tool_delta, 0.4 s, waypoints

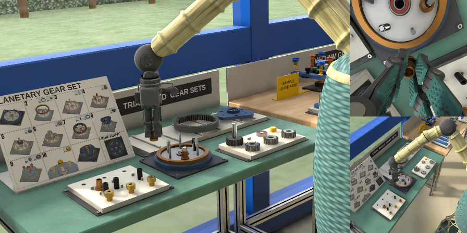R -96 490 1530, -1 100 0, -11 0 -99, 13. Camera 615, -2 28 96, 100 6 0

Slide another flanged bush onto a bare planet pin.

R535446512500501498493
